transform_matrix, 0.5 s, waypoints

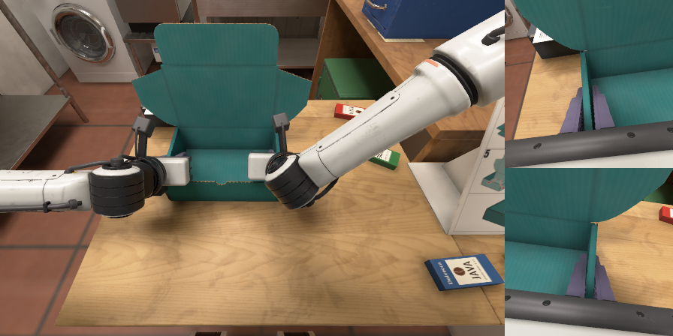R 530 -58 23, 77 -1 -64, -2 -100 -1, 9. L 515 183 29, 77 0 -63, 0 -100 0, 14. Base. Head 0 52. Camera 145 0 456, 62 0 -78, 0 -100 0
right matrix: 0.640 -0.016 0.768 0.530 -0.017 -1.000 -0.006 -0.058 0.768 -0.010 -0.640 0.023; gripper: 0.009
left matrix: 0.633 0.002 0.774 0.515 0.000 -1.000 0.003 0.183 0.774 -0.002 -0.633 0.029; gripper: 0.014
base: 0.000 0.000 0.000
head: 0.001 0.902

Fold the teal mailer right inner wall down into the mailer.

right matrix: 0.631 -0.019 0.776 0.530 -0.019 -1.000 -0.009 -0.057 0.776 -0.010 -0.631 0.021; gripper: 0.008
left matrix: 0.633 0.006 0.774 0.528 0.001 -1.000 0.007 0.182 0.774 -0.004 -0.633 0.023
head: 0.000 0.901
